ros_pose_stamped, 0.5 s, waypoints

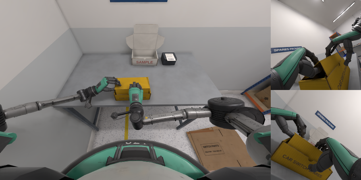R 419 16 951, 66 2 -75, 75 3 66, 67, tips 15 6 125, 21 88 125, 4 88 125, -12 89 122, -28 90 109. L 462 108 966, 28 -85 -44, -30 36 -88, 11, tips 17 -30 125, 22 -56 125, 9 -56 123, -12 -53 119, -27 -54 108. Base. Head 0 52. Camera 87 0 1416, 60 0 -80, 0 -100 0
right_pose: {position: {x: 0.4191, y: 0.0157, z: 0.9514}, orientation: {x: 0.648, y: 0.673, z: 0.254, w: 0.249}}
right_gripper: {position: 0.0674}
right_thumb: {thumb_x: 0.0151, thumb_y: 0.0059, thumb_z: 0.1246}
right_index: {index_x: 0.0209, index_y: 0.0882, index_z: 0.1253}
right_middle: {middle_x: 0.0041, middle_y: 0.0884, middle_z: 0.1254}
right_ring: {ring_x: -0.0122, ring_y: 0.0886, ring_z: 0.1215}
right_little: {little_x: -0.0277, little_y: 0.0897, little_z: 0.1091}
left_pose: {position: {x: 0.4615, y: 0.1083, z: 0.9657}, orientation: {x: -0.207, y: 0.824, z: -0.525, w: 0.040}}
left_gripper: {position: 0.0109}
left_thumb: {thumb_x: 0.0173, thumb_y: -0.0301, thumb_z: 0.1251}
left_index: {index_x: 0.0219, index_y: -0.0557, index_z: 0.1249}
left_middle: {middle_x: 0.0091, middle_y: -0.0563, middle_z: 0.1235}
left_ring: {ring_x: -0.0116, ring_y: -0.0533, ring_z: 0.1193}
left_little: {little_x: -0.0271, little_y: -0.0540, little_z: 0.1085}
base: {forward: 0.0000, left: 0.0000, turn_left: 0.000}
head: {pan: -0.001, tilt: 0.899}

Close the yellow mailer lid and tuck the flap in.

right_pose: {position: {x: 0.4183, y: 0.0160, z: 0.9514}, orientation: {x: 0.649, y: 0.673, z: 0.254, w: 0.248}}
right_gripper: {position: 0.0677}
right_thumb: {thumb_x: 0.0152, thumb_y: 0.0058, thumb_z: 0.1246}
right_index: {index_x: 0.0209, index_y: 0.0881, index_z: 0.1257}
right_middle: {middle_x: 0.0041, middle_y: 0.0881, middle_z: 0.1254}
right_ring: {ring_x: -0.0122, ring_y: 0.0891, ring_z: 0.1215}
right_little: {little_x: -0.0279, little_y: 0.0910, little_z: 0.1090}
left_pose: {position: {x: 0.4611, y: 0.1718, z: 0.9872}, orientation: {x: -0.207, y: 0.824, z: -0.525, w: 0.041}}
left_gripper: {position: 0.0239}
left_thumb: {thumb_x: 0.0147, thumb_y: -0.0273, thumb_z: 0.1242}
left_index: {index_x: 0.0210, index_y: -0.0662, index_z: 0.1248}
left_middle: {middle_x: 0.0052, middle_y: -0.0656, middle_z: 0.1251}
left_ring: {ring_x: -0.0127, ring_y: -0.0653, ring_z: 0.1215}
left_little: {little_x: -0.0278, little_y: -0.0679, little_z: 0.1091}
base: {forward: 0.0002, left: -0.0003, turn_left: 0.000}
head: {pan: -0.002, tilt: 0.899}
